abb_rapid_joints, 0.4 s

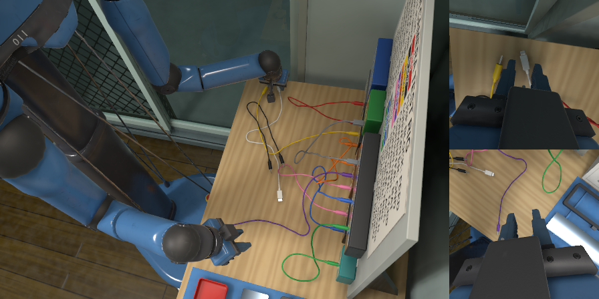R joints 9 -8 130 24 -104 -45, 428 -184 244, 34 34 -88, 72 -70 0, 28. L joints 29 -4 91 -17 -77 62, 366 446 33, 1 34 -94, 100 -4 0, 30. Torso joints 801. Base. Camera 599 -380 1156, -27 41 -87, 95 28 -16
T_ROB_R: MoveAbsJ [9.4,-7.8,130.2,23.9,-103.6,-45.5], vmax, fine, tool0;
T_ROB_R: g_MoveTo 27.6;
T_ROB_L: MoveAbsJ [28.7,-4.5,90.7,-17.4,-76.6,61.9], vmax, fine, tool0;
T_ROB_L: g_MoveTo 29.7;
Set_torso [801.2];
Set_base [0.0,0.0,0.0];

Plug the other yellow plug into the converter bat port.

T_ROB_R: MoveAbsJ [9.3,-7.7,130.2,23.8,-103.6,-45.4], vmax, fine, tool0;
T_ROB_L: MoveAbsJ [31.6,-12.2,101.4,-14.4,-76.6,50.3], vmax, fine, tool0;
Set_base [0.2,0.0,0.0];
